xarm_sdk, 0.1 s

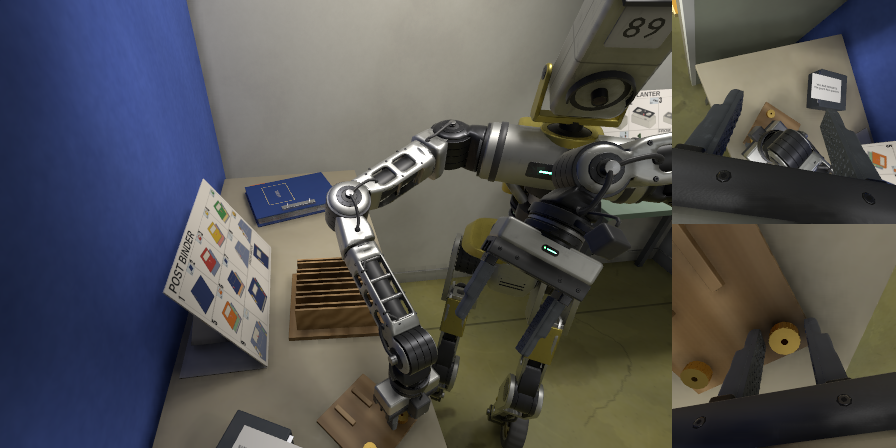R 492 -177 820, 0 0 -100, -81 59 0, 36. L 531 -84 1180, 60 -28 -75, -4 -95 32, 70. Base. Camera 864 -137 1540, -74 -34 -59, -40 92 -2
right.set_servo_cartesian([491.6, -176.7, 819.9, -179.9, 0.2, -126.2])
right.set_gripper_position(277)
left.set_servo_cartesian([531.0, -84.0, 1180.1, 157.0, -35.6, 11.3])
left.set_gripper_position(538)
base.move(0.0, 0.0, 0.0)

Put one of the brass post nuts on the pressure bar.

right.set_servo_cartesian([491.2, -177.2, 816.1, -179.9, 0.1, -126.3])
left.set_servo_cartesian([532.0, -83.9, 1179.4, 157.1, -35.5, 11.2])
